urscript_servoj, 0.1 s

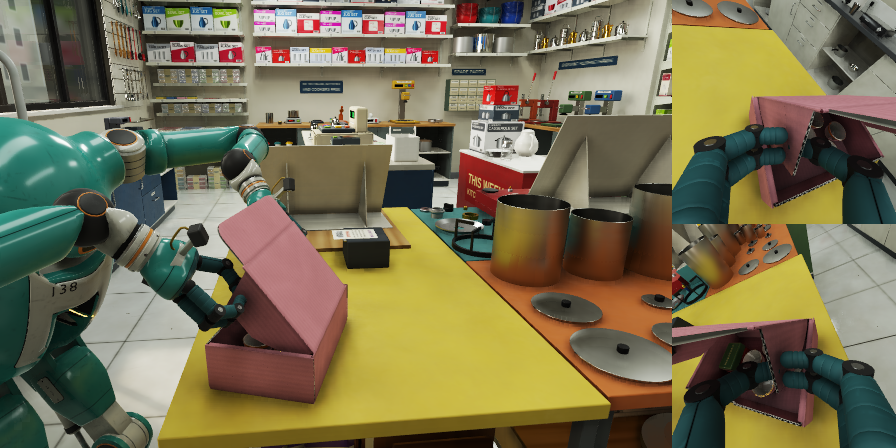R joints 75 72 -46 132 -131 62 -14, 533 -115 960, 67 40 -63, 25 -92 -31, 1, tips 0 -13 131, 12 5 128, -12 6 131. L joints 89 77 -64 132 -132 53 -8, 534 113 958, 65 -41 -64, -28 -91 30, 1, tips 0 13 131, 12 -5 128, -12 -6 130. Torso joints 415. Base. Camera 799 -637 1254, -23 93 -29, 97 24 0
servoj([1.3117, 1.2522, -0.8078, 2.3040, -2.2929, 1.0848, -0.2413]) # right
rq_move(254) # right
set_thumb([0.000, -0.013, 0.131]) # right
set_index([0.012, 0.005, 0.128]) # right
set_middle([-0.012, 0.006, 0.131]) # right
servoj([1.5506, 1.3514, -1.1156, 2.2987, -2.2970, 0.9260, -0.1466]) # left
rq_move(254) # left
set_thumb([0.000, 0.013, 0.131]) # left
set_index([0.012, -0.005, 0.128]) # left
set_middle([-0.012, -0.006, 0.130]) # left
set_torso([0.415])
set_base([0.000, 0.000, 0.0000])

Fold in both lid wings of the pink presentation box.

servoj([1.1961, 1.2522, -0.8246, 2.3617, -2.5135, 1.0186, -0.2321]) # right
rq_move(255) # right
set_thumb([0.000, 0.005, 0.117]) # right
set_index([0.012, -0.004, 0.126]) # right
set_middle([-0.012, -0.007, 0.123]) # right
servoj([1.4343, 1.3482, -1.1233, 2.3501, -2.5366, 0.8918, -0.1094]) # left
rq_move(255) # left
set_thumb([0.000, -0.006, 0.117]) # left
set_index([0.012, 0.005, 0.126]) # left
set_middle([-0.012, 0.007, 0.122]) # left
set_base([0.000, 0.000, 0.0002])
